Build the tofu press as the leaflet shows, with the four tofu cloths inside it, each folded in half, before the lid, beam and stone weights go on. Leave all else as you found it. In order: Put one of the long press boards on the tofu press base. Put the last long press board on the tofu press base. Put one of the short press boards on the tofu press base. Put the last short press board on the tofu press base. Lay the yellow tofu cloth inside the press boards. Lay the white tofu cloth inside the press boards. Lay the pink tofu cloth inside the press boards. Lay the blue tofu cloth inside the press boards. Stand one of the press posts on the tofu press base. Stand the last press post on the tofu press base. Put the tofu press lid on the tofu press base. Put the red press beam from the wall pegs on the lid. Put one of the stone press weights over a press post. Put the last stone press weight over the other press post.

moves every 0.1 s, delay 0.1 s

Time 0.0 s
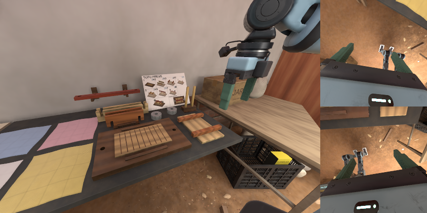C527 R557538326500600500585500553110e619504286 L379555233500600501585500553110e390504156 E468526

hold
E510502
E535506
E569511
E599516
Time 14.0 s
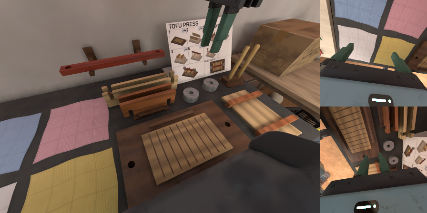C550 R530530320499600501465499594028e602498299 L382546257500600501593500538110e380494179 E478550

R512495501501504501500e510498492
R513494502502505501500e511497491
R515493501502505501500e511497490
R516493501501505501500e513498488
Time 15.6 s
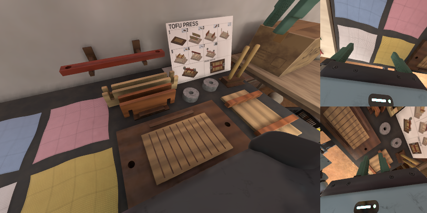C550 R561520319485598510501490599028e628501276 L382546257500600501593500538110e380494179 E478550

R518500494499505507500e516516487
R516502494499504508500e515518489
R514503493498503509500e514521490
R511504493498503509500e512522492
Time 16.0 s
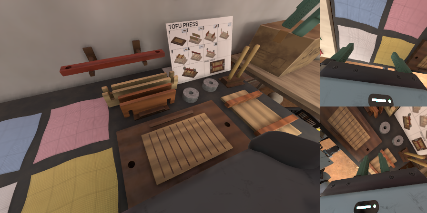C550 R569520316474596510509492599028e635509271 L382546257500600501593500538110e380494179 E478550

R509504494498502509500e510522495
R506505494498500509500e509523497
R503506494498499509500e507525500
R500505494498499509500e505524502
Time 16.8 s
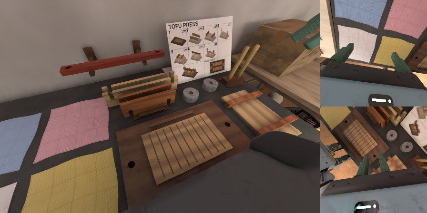C550 R572524311448586504509501600028e641530270 L382546257500600501593500538110e380494180 E478550

R491504494501490505500e496516512
R496506494504485500500e496509509 Le500500500
R499507493507481496500e496506508
R499508493509479495500e495503510 Le501498500
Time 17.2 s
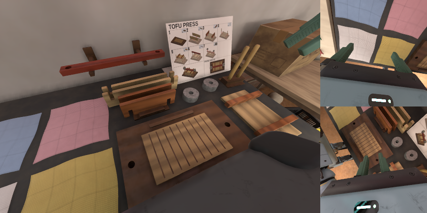C550 R569526308443582497495500600028e639537275 L382546257500600501593500538110e380494179 E478550

R497506495509480496500e495503511
R491499497510483500500e492504514 Le500503500
R483492499511486503500e490503518
R479495499508487502500e487502521
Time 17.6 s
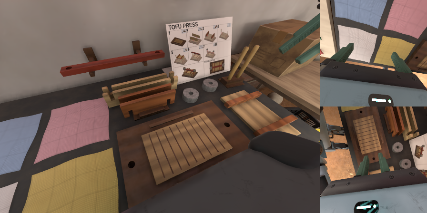C550 R567528306448585493466487593028e637539280 L382546257500600501593500538110e380494180 E478550

R477503500502487500500e487499520
R475507503497488500500e485498521
R471505509494492501500e480498525
R466502514493495500500e477495527
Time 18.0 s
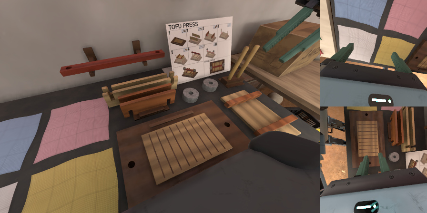C550 R557528306448585487449482584028e630539289 L382546257500600501593500538110e380494180 E478550

R465502514493496499500e475492526
R465502513495497498500e474490524
R465502511496498497500e474488522
R465502509496499495500e474485520
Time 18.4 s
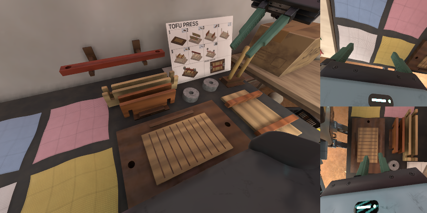C550 R542529312451584475443491582028e619536301 L382546257500600501593500538110e380494179 E478550

R466503508497499494500e473482517 Le500500500
R467504508499499494500e475480513
R470505507500500493500e475479511
R472504506501501492500e475478509
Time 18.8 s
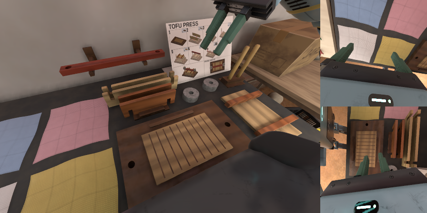C550 R527530316459586470441500581028e607528308 L382546257500600501593500538110e380494179 E478550

R474504506501502492500e476479507
R476504506502502492500e477480505
R479505507503503492500e478479503
R481505507504503492500e479478501
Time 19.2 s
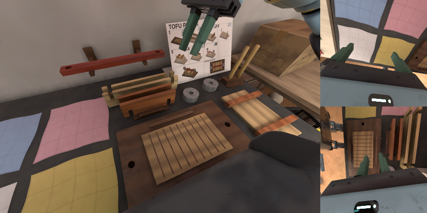C550 R515532318470591472443506582028e596519312 L382546257500600501593500538110e380494179 E478550

R483504507504503492500e480478499
R485503507504504492500e481479498
R487503508505504493500e483481497
R490502508506504493500e486481495
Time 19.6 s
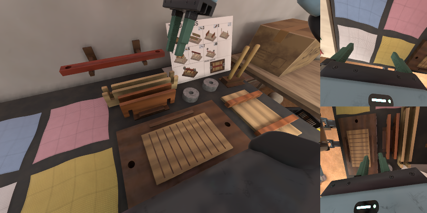C550 R508534321480596479448508585028e587509311 L382546257500600501593500538110e380494179 E478550

R492502508505504493500e486483495
R493500508505504494500e487484495
R494500508505504495500e488484494
R496500507505503495500e489486494
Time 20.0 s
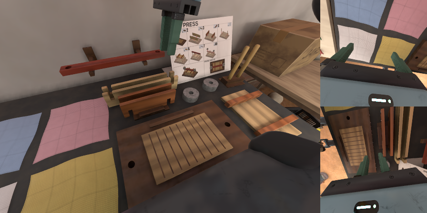C550 R504535325489599487454507588028e581502310 L382546257500600501593500538110e380494179 E478550

R497500507505503495500e490489495
R498499507505503496500e491489495
R498499506504503497500e493490495
R499498506503503497500e494492496
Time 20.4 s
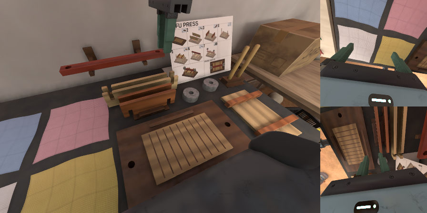C550 R502535328496600495458503591028e576496307 L382546257500600501593500538110e380494179 E478550

R499499505503502498500e494492496
R499499504502501498500
R500499502502501499500
hold
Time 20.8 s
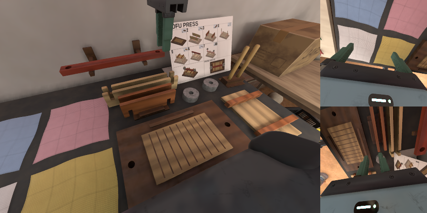C550 R502534330499600499461501592028e574493305 L382546257500600501593500538110e380494180 E478550

R500500501
R500500500500500499500
hold
hold
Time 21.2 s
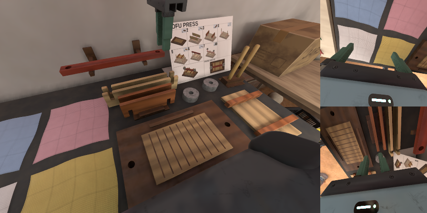C550 R502534331500600500462500592028e574493305 L382546257500600501593500538110e380494179 E478550

R499500501
R497504503
R494508505
R491513509e492513509
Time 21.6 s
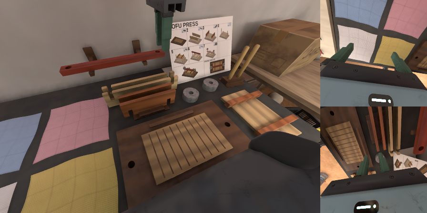C550 R501535331500600500462500592028e573493306 L382546257500600501593500538110e380494179 E478550

R487518513
R482525517
R478529519
R477533521
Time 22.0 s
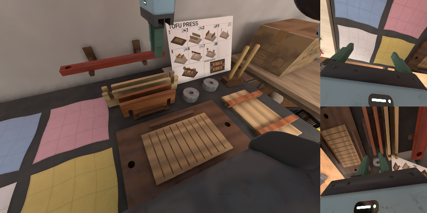C550 R496542336500600500462500592028e567499309 L382546257500600501593500538110e380494179 E478550

R476534523
R476535523500500501500e472518506
R477535521
R483536515
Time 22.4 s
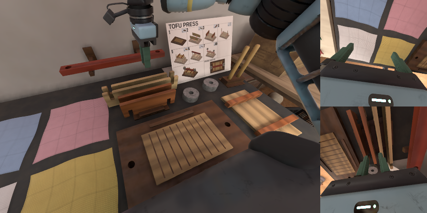C550 R485557346500600499462501592028e555507313 L382546257500600501593500538110e380494179 E478550

R489537510
R494533506
R497527502e498510503
R499520500
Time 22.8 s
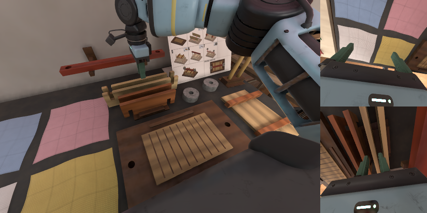C550 R480573351500600499462501592028e548516315 L382546257500600501593500538110e380494179 E478550

R500513500
R500506500
R500501500
hold
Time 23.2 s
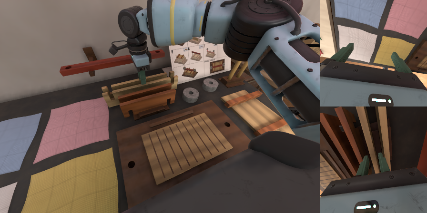C550 R479579351500600500462500592028e548519316 L382546257500600501593500538110e380494179 E478550

R500500500
R500501500
R500505500
R501510499
R501515499
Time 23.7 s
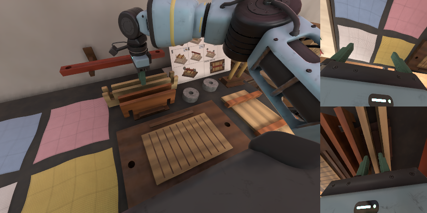C550 R479581351500600500462500592028e548519316 L382546257500600501593500538110e380494180 E478550

R501519500
R501520501
R501520500
R500516500
